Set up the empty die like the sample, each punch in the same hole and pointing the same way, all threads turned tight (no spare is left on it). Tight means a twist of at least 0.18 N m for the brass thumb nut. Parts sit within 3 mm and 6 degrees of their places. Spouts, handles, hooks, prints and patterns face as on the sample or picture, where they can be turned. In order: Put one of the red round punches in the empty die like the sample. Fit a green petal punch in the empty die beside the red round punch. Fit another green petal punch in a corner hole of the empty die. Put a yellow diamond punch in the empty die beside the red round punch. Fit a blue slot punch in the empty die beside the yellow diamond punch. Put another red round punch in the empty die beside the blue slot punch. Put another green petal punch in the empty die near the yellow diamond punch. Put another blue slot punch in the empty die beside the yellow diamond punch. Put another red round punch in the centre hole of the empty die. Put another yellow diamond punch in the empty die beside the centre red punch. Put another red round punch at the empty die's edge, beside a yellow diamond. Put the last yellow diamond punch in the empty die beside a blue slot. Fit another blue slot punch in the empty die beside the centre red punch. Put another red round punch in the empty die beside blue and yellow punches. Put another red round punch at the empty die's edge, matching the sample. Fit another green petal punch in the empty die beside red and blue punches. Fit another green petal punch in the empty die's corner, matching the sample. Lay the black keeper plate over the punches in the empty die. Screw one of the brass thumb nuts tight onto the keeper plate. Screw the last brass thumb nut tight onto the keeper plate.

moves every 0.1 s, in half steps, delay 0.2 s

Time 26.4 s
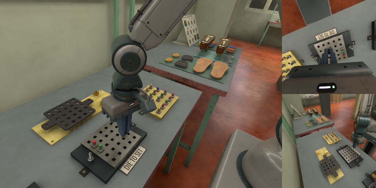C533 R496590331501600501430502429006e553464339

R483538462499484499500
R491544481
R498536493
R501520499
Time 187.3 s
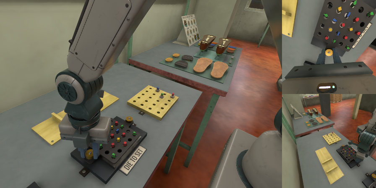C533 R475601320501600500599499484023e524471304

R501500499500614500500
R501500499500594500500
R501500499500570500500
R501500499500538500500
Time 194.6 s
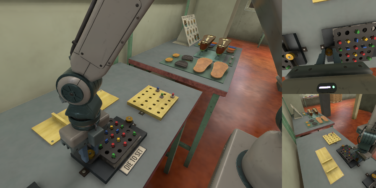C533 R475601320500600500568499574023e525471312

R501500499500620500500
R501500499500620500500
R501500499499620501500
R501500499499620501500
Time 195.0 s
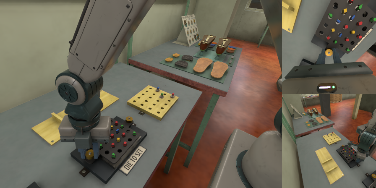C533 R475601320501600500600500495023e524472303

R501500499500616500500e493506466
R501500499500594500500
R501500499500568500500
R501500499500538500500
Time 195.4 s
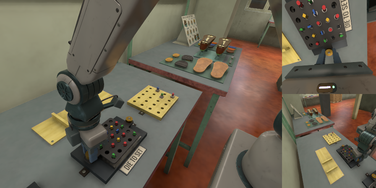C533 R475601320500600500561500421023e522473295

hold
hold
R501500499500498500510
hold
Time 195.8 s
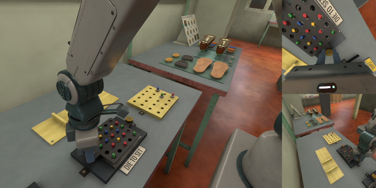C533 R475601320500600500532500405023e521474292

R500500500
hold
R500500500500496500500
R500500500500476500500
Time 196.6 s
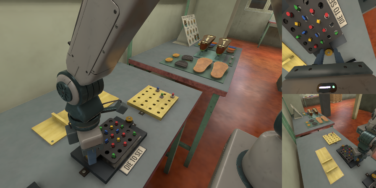C533 R475601319500600500555500417033e522473294

R500500500500380500500
R500500500500380500500
R500498500500380500500
R500498500500380500500
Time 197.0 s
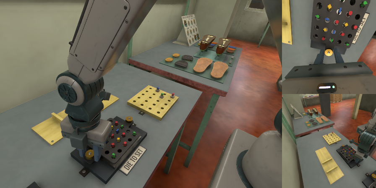C533 R475602320500600500599500486033e523472302

R500500500500380500500
R500500500500380500500
R500500500500380500500
R501500501500382500500
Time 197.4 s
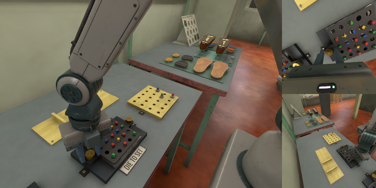C533 R475602320500600500574500567033e525471311

R501500501500382500500
R500500500500380500500
R500500500500380500500
R500500500500380500500
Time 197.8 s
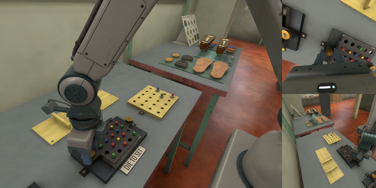C533 R475602320500600500497500600033e527472320

R500500500500380500500
R500500500500380500500
R500500500501380501500
R501500501501380501500
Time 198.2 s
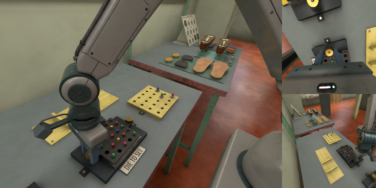C533 R475602320501600500421500561033e528474329

R501500499500380500500
R500500500500382500500
R500500500500382500500
R500500500500380500500
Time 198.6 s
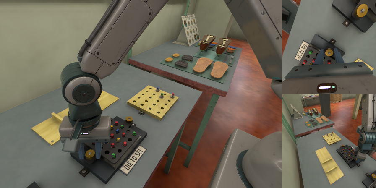C533 R475602320501600501402501479033e530477338

R500500500500380500500
R501502501500380500500
R500500500500384500500
R500500500500404500500
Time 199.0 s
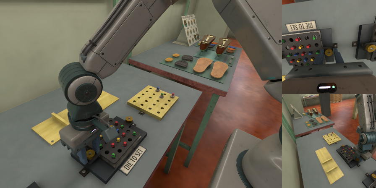C533 R475602320501600501453501412033e532483348

R500500500500430500500
R501500499500462500500
R500500500
hold
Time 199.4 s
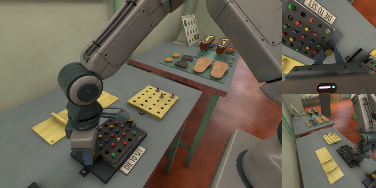C533 R475602320501600501514501401033e533488355

hold
R500500500500500500467
hold
hold
hold
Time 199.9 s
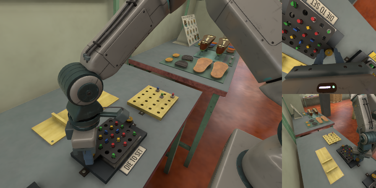C533 R475602320501600501516501401025e533488355

R500500500500514500500
R500500500500536500500
R500500500500566500500e498486485
R501500499500594500500
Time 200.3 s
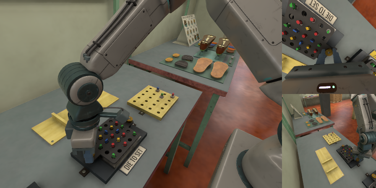C533 R475602320501600501509501400024e533488355

R501500499500614500500
R500500500500620500500
R500500500500620500500
R500500500500620500500
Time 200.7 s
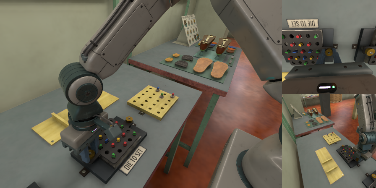C533 R475602320501600501443501418023e532484349

R500500500500620500500
R500500500500620500500
R500500500500620500500
R501500499500620500500
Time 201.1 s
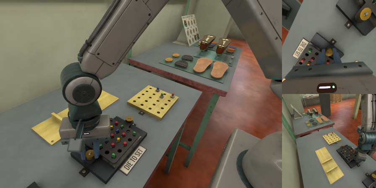C533 R475602320501600501400501491023e530478340

R501500499500620500500
R501500499500620500500
R501500499500620500500
R501500499500620500500
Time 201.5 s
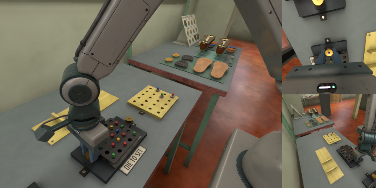C533 R475602320500600501429500571023e528474330

R501500499500620500500
R501500499500620500500
R501500499500620500500
R501500499500620500500
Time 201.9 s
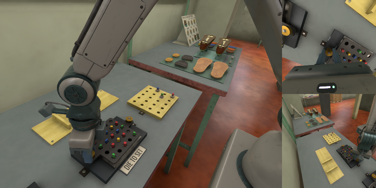C533 R475602320500600501509499600023e526472320

R501500499499618501500
R501500499499618501500
R501500499499620499500e495500468
R501500499499620499500
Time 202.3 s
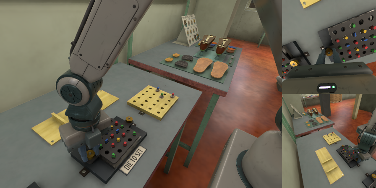C533 R475602320500600501582499558023e525471311

R501500499500620500500
R501500499500620500500
R501500499500620500500
R501500499500620500500
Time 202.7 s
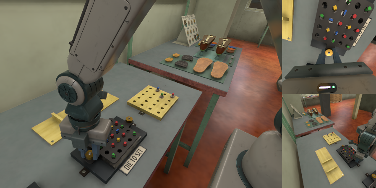C533 R475602320500600500597500474023e523472303

R501500499500608500500
R500500497500584500500
R500500497500554500500
R500500497500526500500
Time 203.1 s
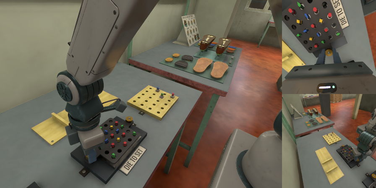C533 R475602320500600500548500412023e522473294

hold
hold
R500500500500498500510
hold
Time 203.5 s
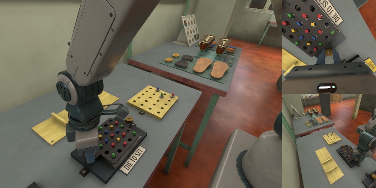C533 R475602320500600500532500405023e521474291

hold
R500500500
R500500500500496500500
R500500500500478500500
R500500500500454500500
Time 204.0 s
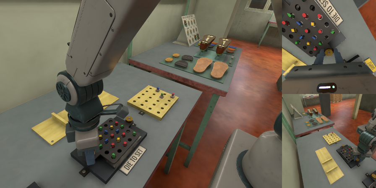C533 R475602320500600500533500405033e521474292

R501500501500424500500
R501500501500402500500
R501500501500390500500
R500498500500388500500
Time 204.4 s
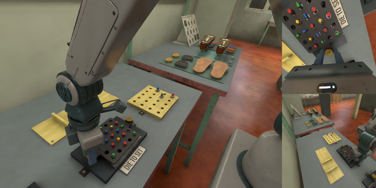C533 R475602319500600500560500420033e522473295

R500498500500388500500
R500500500500388500500
R500500500500388500500
R500500500500390500500
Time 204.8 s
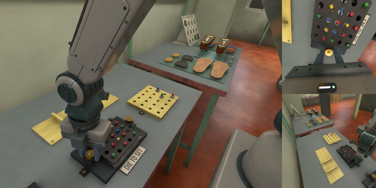C533 R475602320500600500599500488033e523472303

R500500500500390500500
R500500500500388500500
R500500500500388500500
R500500500500388500500
